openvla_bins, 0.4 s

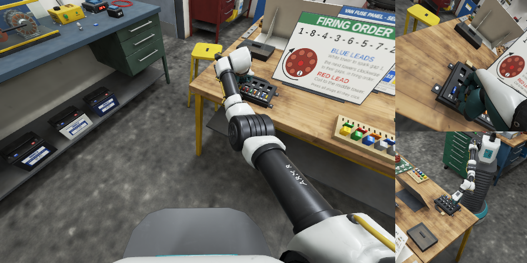R 200 -228 774, -1 58 82, 54 -68 49, 0, tips 18 39 104, 20 51 104, 6 44 68, -10 40 60, -21 40 54. Base. Camera 531, 0 -59 -81

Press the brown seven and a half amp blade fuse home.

129 125 125 128 128 128 1 128 125 130 127 131 130 128 128 128 127 130 128 127 129 128 128 128 128
